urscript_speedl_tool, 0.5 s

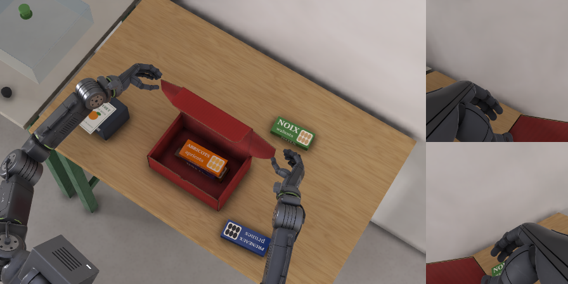R 214 1706 725, -48 35 80, 86 0 52, 28, tips 12 19 104, 18 59 105, 3 60 105, -11 60 103, -24 61 92. L -140 1707 966, 92 36 -13, -14 0 -99, 28, tips 13 -19 104, 18 -60 105, 3 -59 105, -10 -60 102, -23 -62 92. Base. Camera 1905, 1 91 41, 100 -1 0

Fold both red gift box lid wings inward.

speedl(in_tool([0.006, -0.004, 0.013, 0.00, 0.00, 0.00]), a=5) # right
rq_move(179) # right
set_thumb([0.000, 0.006, 0.000]) # right
set_index([0.001, -0.005, 0.000]) # right
set_middle([0.000, -0.007, 0.000]) # right
set_ring([0.000, -0.010, -0.001]) # right
set_little([0.000, -0.006, 0.000]) # right
speedl(in_tool([0.005, 0.005, 0.011, 0.00, 0.00, 0.00]), a=5) # left
rq_move(180) # left
set_thumb([0.000, -0.006, 0.000]) # left
set_index([0.000, 0.002, 0.000]) # left
set_middle([0.000, 0.009, 0.000]) # left
set_ring([0.000, 0.008, 0.000]) # left
set_little([0.000, 0.007, 0.000]) # left
set_base([0.000, 0.000, 0.000])
